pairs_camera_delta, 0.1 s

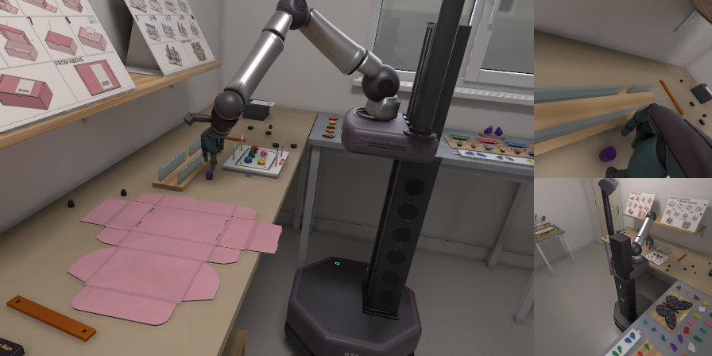R -180 -50 1166, -7 91 42, -45 -40 80, 31, tips 16 15 124, 15 78 125, 6 43 74, -10 40 66, -22 39 59. Base. Camera 1294, 7 -91 -42

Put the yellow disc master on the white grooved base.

position x=-1 y=+6 z=+3 rotation rx=+0.0 ry=-0.1 rz=+0.0 grip=-5 thumb thumb_x=+0 thumb_y=+5 thumb_z=+0 index index_x=+0 index_y=-5 index_z=+0 middle middle_x=+0 middle_y=+0 middle_z=+0 ring ring_x=+0 ring_y=+0 ring_z=+0 little little_x=+1 little_y=+0 little_z=+0 | base forward=+0 left=+0 turn_left=+0.0
